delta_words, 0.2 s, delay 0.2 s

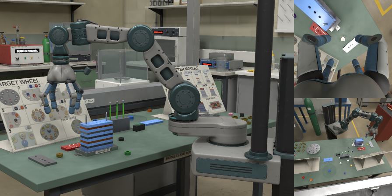R -308 290 1529, 1 100 0, -74 1 -67, 100, tips 0 -60 158, 59 0 158, 0 59 157, -60 0 158. Base. Camera 1342, 0 16 99, 100 -1 0

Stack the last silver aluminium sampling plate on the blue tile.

R left 57 down 69 near 32 ccw 28 open 1t500500500i500500500m500501500r499500500 B500500500
